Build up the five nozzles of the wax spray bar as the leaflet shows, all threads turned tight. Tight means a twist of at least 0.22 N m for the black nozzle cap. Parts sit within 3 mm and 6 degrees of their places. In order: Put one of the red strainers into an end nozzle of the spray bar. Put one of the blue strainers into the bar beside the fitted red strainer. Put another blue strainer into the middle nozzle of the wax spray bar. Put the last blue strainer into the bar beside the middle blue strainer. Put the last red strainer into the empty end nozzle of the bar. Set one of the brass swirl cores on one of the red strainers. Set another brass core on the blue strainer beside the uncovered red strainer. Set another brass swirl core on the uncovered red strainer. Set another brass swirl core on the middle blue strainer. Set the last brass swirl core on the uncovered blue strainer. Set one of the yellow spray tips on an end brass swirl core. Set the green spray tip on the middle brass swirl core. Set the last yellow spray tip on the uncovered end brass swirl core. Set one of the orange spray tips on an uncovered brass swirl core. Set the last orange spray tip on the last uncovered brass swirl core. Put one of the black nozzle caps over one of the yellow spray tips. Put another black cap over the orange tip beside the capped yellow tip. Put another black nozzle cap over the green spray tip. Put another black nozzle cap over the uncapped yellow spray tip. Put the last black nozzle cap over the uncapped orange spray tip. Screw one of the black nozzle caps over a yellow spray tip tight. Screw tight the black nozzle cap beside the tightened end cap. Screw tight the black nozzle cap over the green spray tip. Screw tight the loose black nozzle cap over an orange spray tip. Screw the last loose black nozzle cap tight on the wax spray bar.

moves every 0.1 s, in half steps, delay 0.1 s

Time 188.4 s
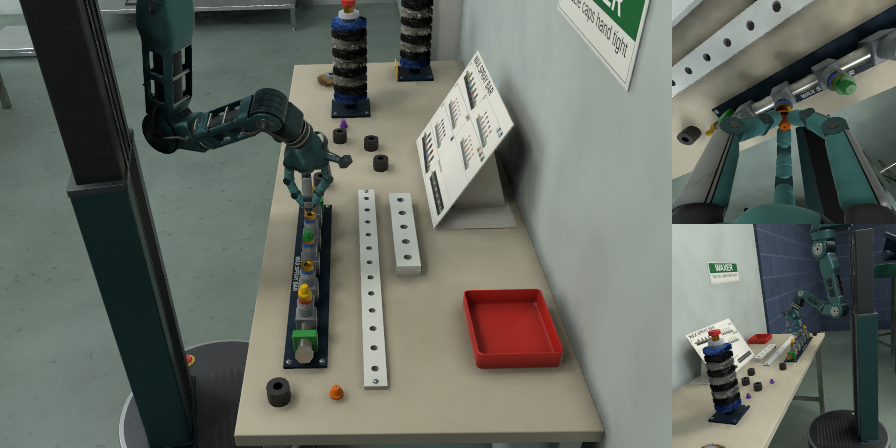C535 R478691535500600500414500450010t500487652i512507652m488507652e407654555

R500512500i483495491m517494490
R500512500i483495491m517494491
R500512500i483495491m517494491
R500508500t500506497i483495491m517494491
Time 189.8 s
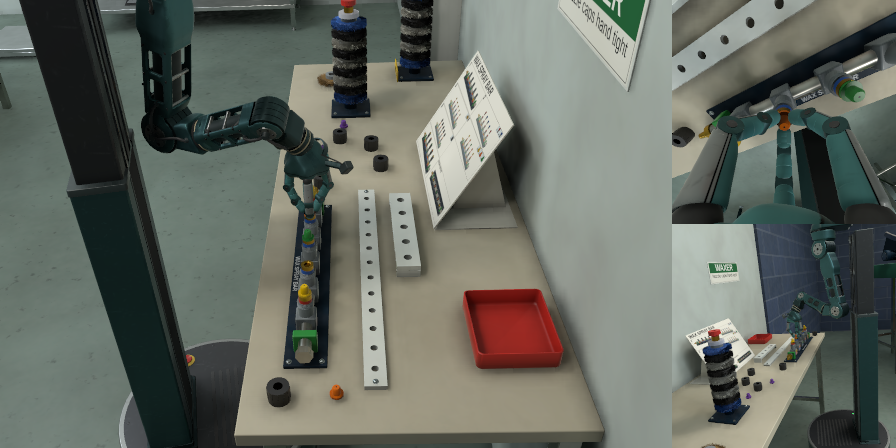C535 R478694535500600500415500447014t500485652i513508652m486508652e406654556

R500488500t500494500i505503500m494503500
R500474500m496502500
R502460487500504500500i502501500
R505452469500508500500
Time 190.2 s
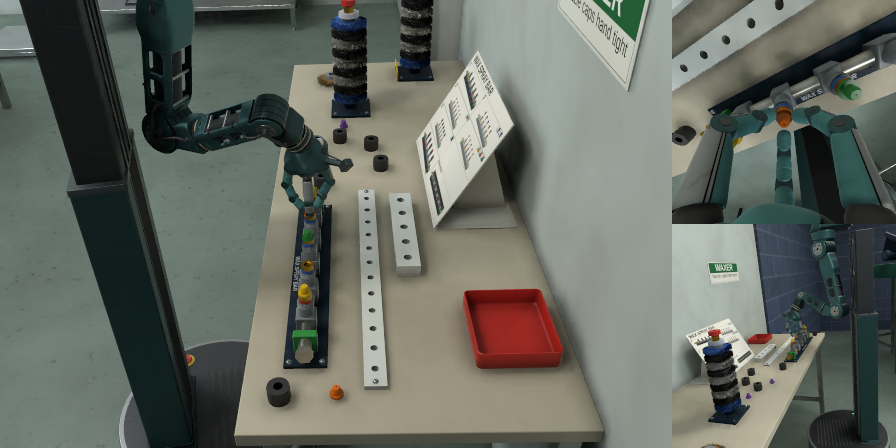C535 R478692535500600500415500447025t500479652i518510652m482511652e407654555

R509460436500516500500
R514476402500522500500
R516492382500526500500
R517502373498528502500
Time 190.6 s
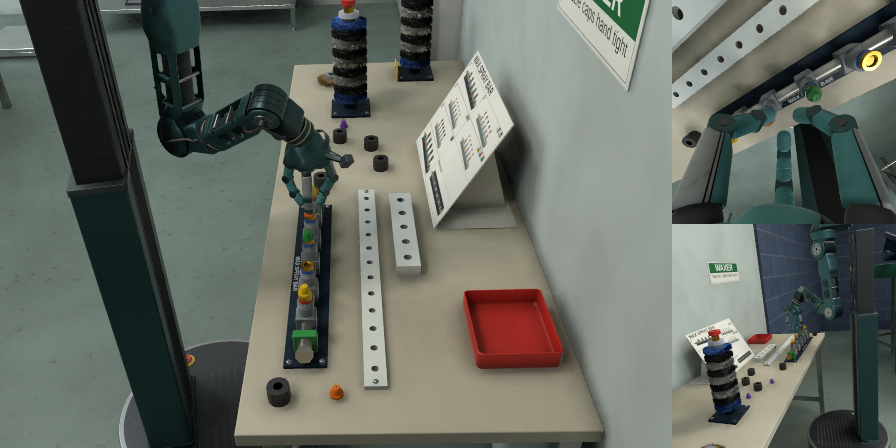C535 R479684523501600500410501456026t500479652i518511652m481511652e417656552

R515508374498528502500
R515510374498528500500
R515510374498528500500
R517510373498528500500
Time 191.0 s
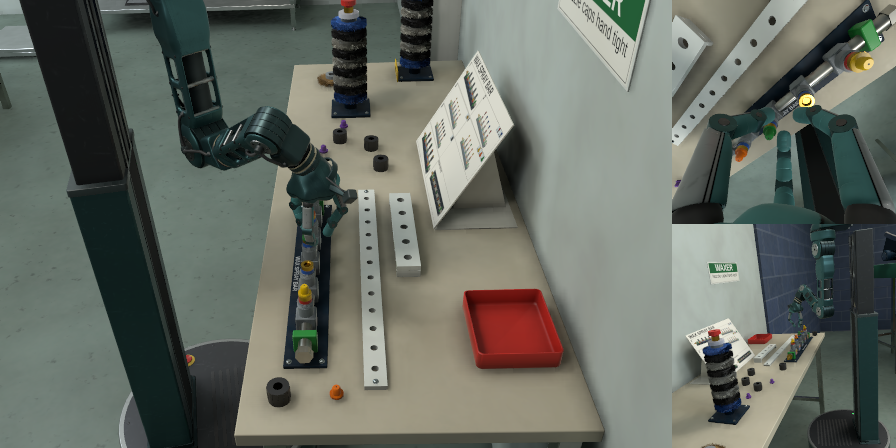C535 R482685497500600500403500474026t500479652i518511652m481511652e429656540

R517510373498528500500
R517510373498528500500
R517510373498528498500
R517512373498528498500
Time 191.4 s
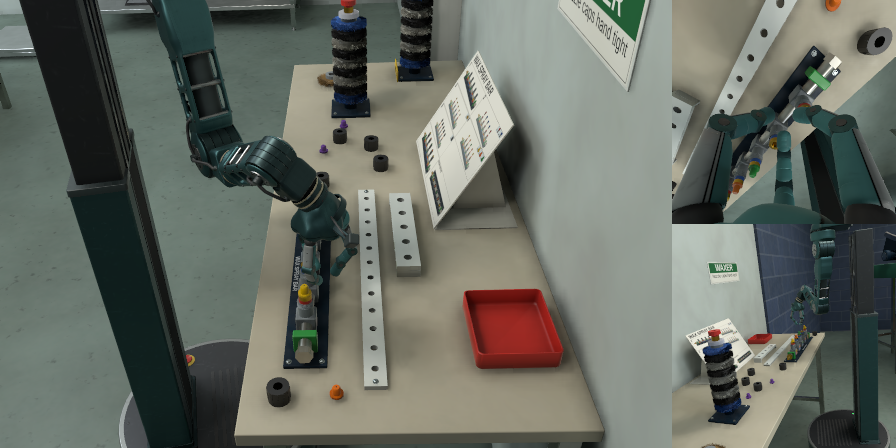C535 R485687471500600501400500494026t500479652i518511652m481511652e437652524

R515520376498528500500
R516532382498528500500
R515550398498526500500
R513568419498522498500
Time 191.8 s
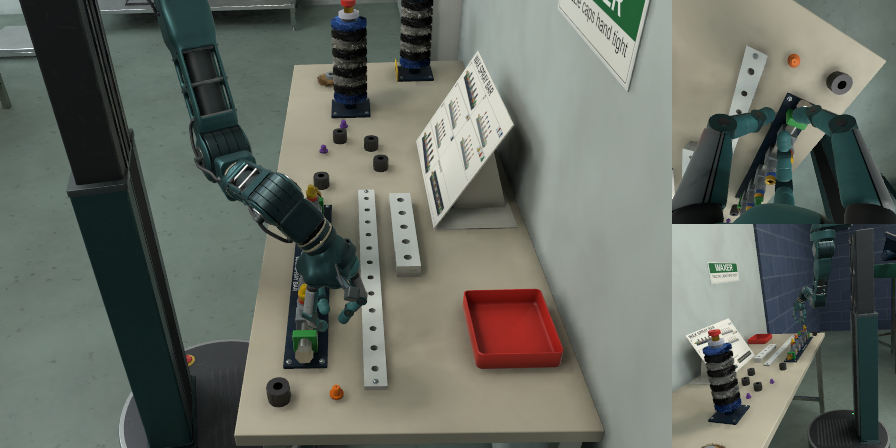C535 R488692445500600501401500514026t500479652i518511652m481511652e443644506

R507574448498516498500
R504570475498512498500
R503554493
R502534502
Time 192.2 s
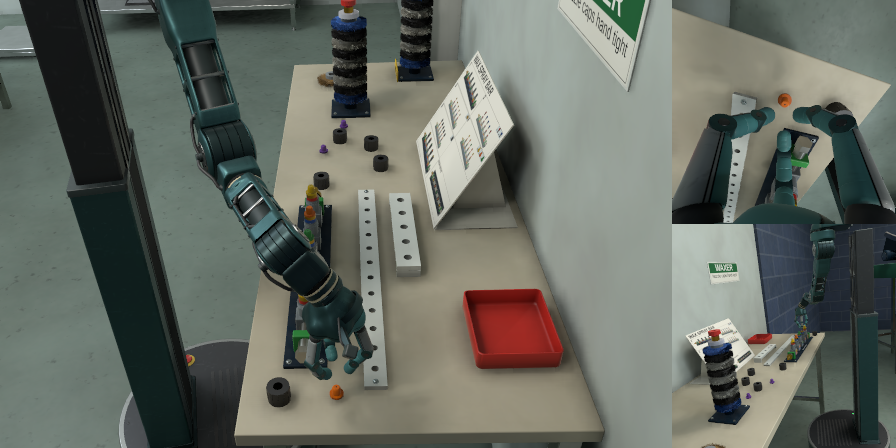C535 R490705433500600501404500526026t500479652i518511652m481511652e446637497

R502516502498500500500
hold
hold
hold
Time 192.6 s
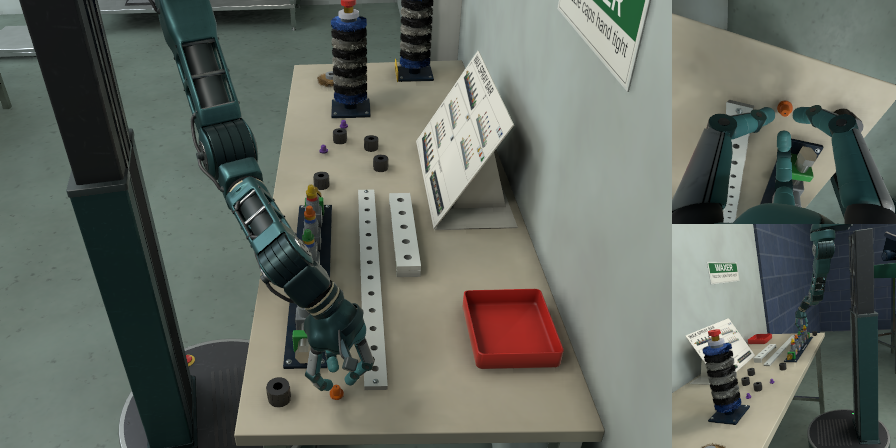C535 R490710433500600500404500527026t500479652i518511652m481511652e446636496

R498512502
R498522500
R498530500
R498532500
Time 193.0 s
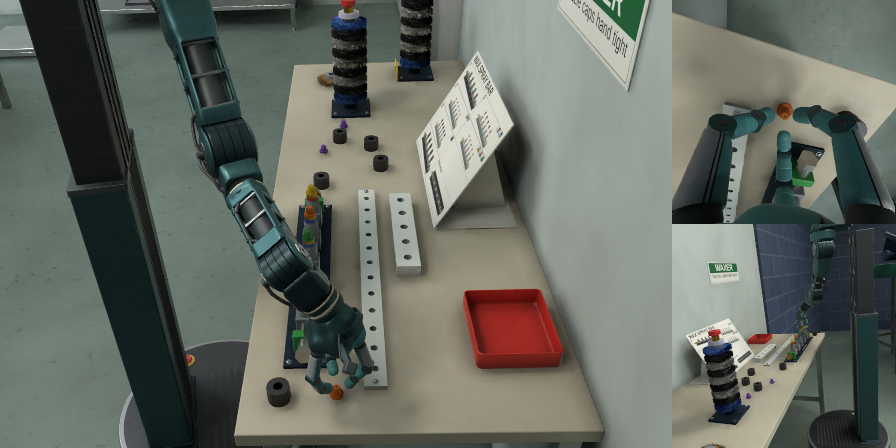C535 R490713433500600500404500527026t500479652i518511652m481511652e447636496

R498528500
R500516498
R500508500
hold
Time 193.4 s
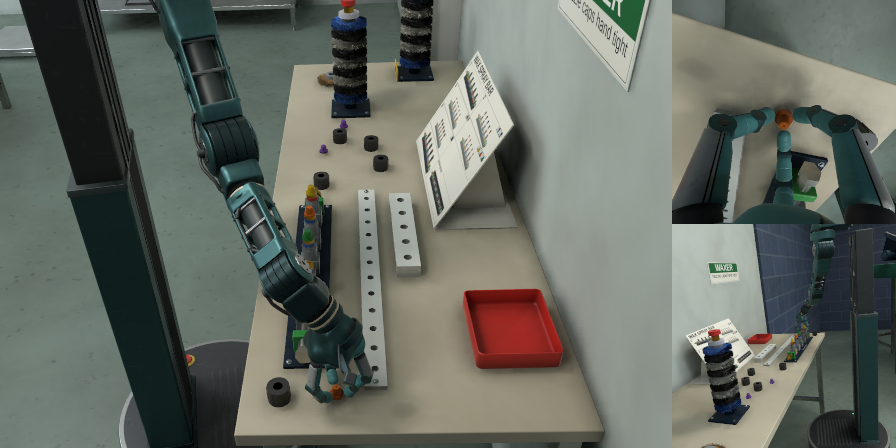C535 R489718433500600500404500527026t500479652i518511652m481511652e448633493

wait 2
Rt500503500i498499500m502499500
Rt500505500i496498500m504498500
hold
Rt500505500i496498500m504498500
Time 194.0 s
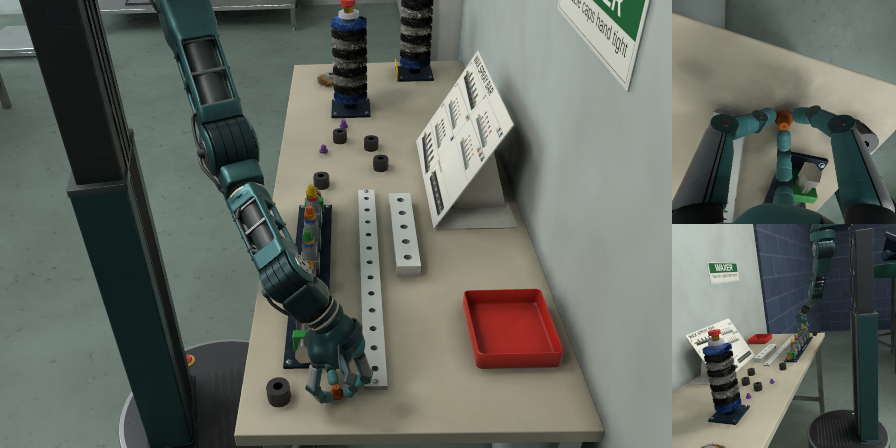C535 R489718433500600500404500527022t500481652i517510652m483510652e448633493

Rt500505500i496498500m504498500
Rt500505500i496498500m504498500
Rt500505500i496498500m504498500
Rt500502499i497498499m503498499
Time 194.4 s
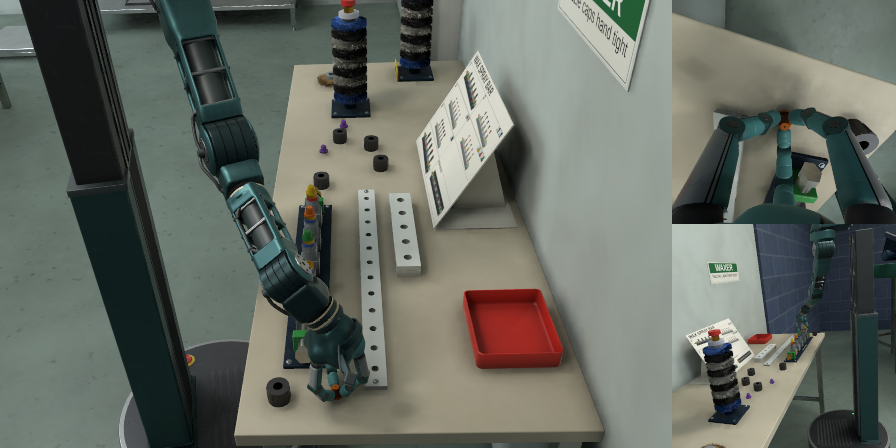C535 R489718433500600500404500527013t500487653i513507653m486508653e448633493

Rt500505496i492495495m508496495
Rt500509494i487493492m513493492
R500498500t500511495i487492492m513492492
R500488500t500510495
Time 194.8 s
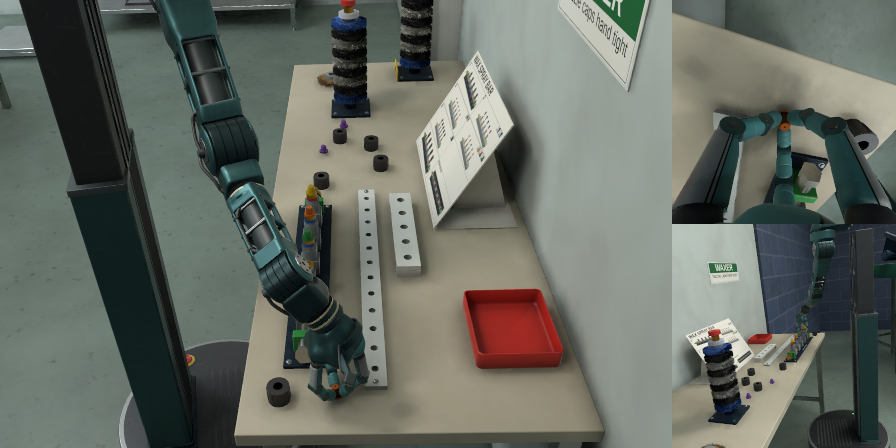C535 R489718433500600500404500527010t500488652i512507652m488507652e448633493

R500474502t500509496
R500452514
R499434531
R497426555
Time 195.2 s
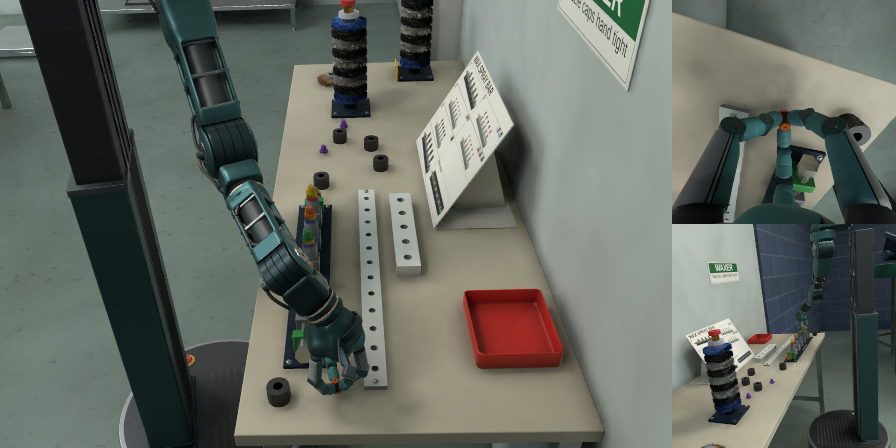C535 R489713434500600500404500527010t500488652i512507652m488507652e446637497

R497426578
R492434597
R490442607
R483450613
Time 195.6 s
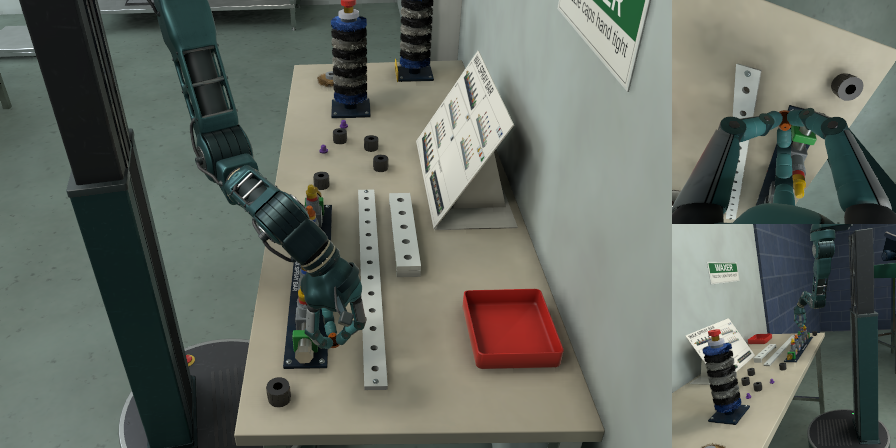C535 R489698448500600499404501527010t500488652i512507652m488507652e442647512

R479452613
R474454610
R470456609
R467464601502498500500
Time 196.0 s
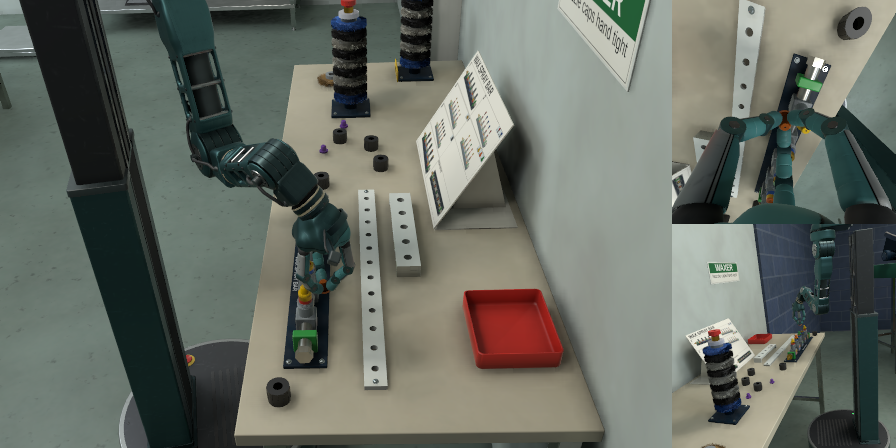C535 R485688471500600499404501527010t500488652i512507652m488507652e435654528

R467474591
R472490572
R478508550
R489520528
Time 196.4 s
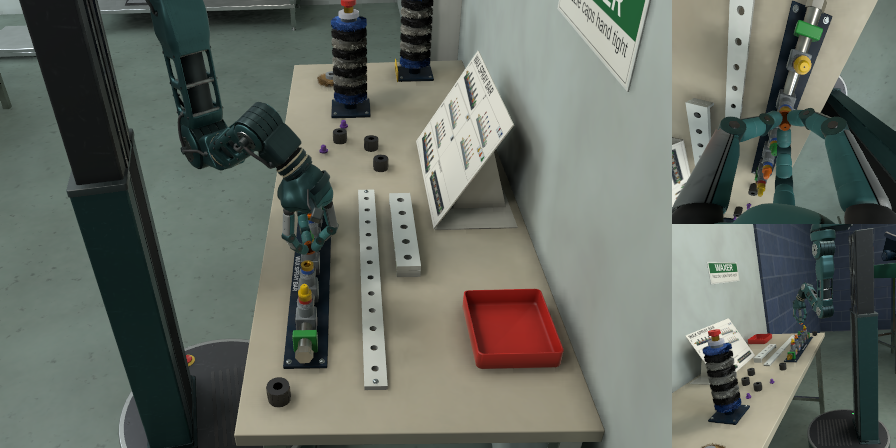C535 R478682489501600499404501527010t500488652i512507652m488507652e427656541

R496524511500500502500
R500516502
R500508500
hold
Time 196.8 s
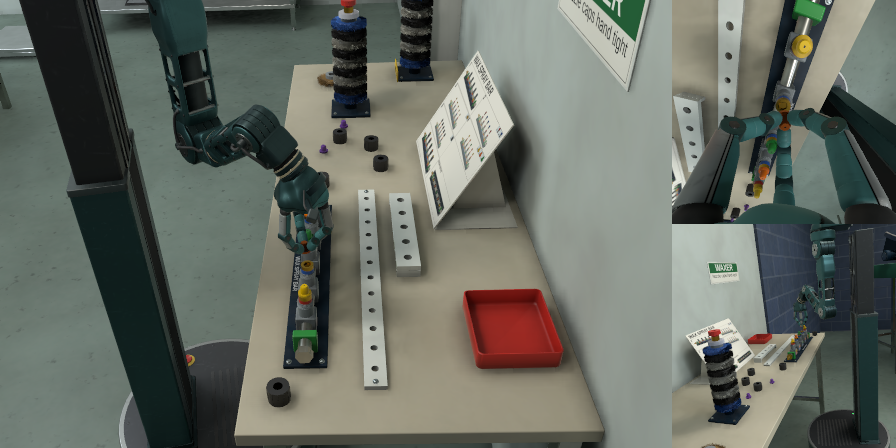C535 R477686493500600499404500527010t500488652i512507652m488507652e424656546

hold
hold
hold
R500504500i486493492
R500510500
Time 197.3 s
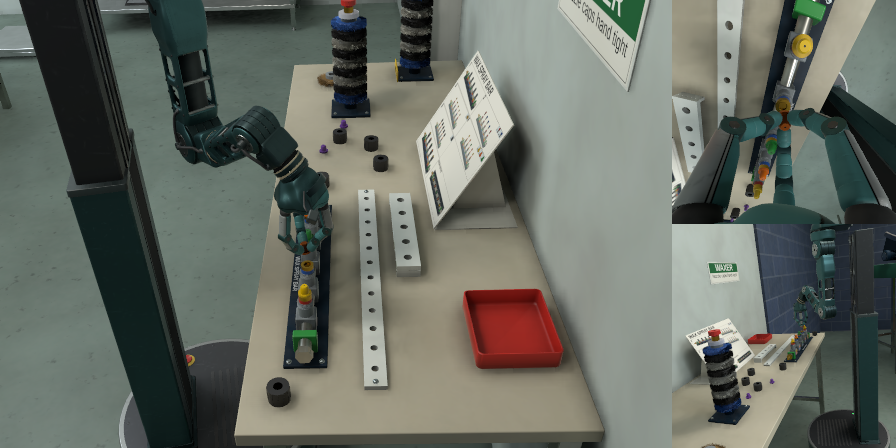C535 R477686493500600500404500527010t500488652i512507652m488507652e424656546

R500514500
R500512500
R500512500
R500512500
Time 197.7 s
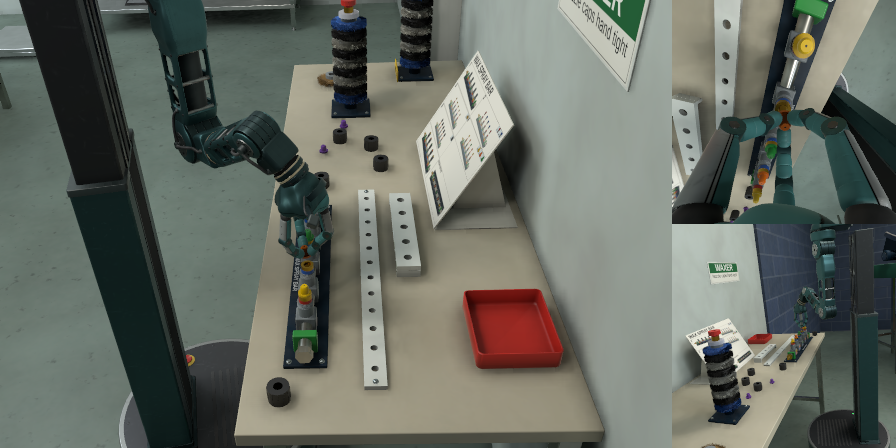C535 R476689493500600500404500527010t500488652i512507652m488507652e423656547

R502512500
R500512500
R500512500
R500512500
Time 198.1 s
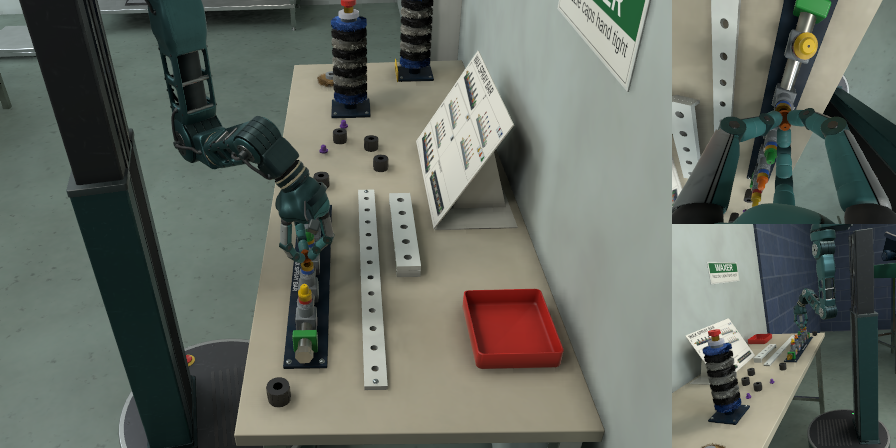C535 R477691493500600500404500527010t500488652i512507652m488507652e423656547

R500512500
R500512500
R500510500
hold
